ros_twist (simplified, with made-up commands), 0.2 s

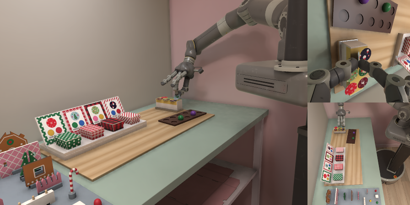R 690 126 104, -30 50 -81, -42 69 58, 0, tips 0 -13 175, 30 103 172, 0 8 176, -30 108 170. Base. Camera -497 637 371, 93 -29 -24, -31 -95 -5

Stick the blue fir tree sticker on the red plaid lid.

twist: {linear: {x: -0.011, y: 0.021, z: 0.066}, angular: {x: 0.00, y: 0.00, z: 0.00}}
gripper: {position: 0.000}
thumb: {thumb_x: 0.000, thumb_y: 0.000, thumb_z: 0.000}
index: {index_x: 0.000, index_y: 0.000, index_z: 0.000}
middle: {middle_x: 0.000, middle_y: -0.007, middle_z: 0.001}
ring: {ring_x: 0.000, ring_y: 0.000, ring_z: 0.000}
cmd_vel: {linear: {x: 0.000, y: 0.000}, angular: {z: 0.00}}
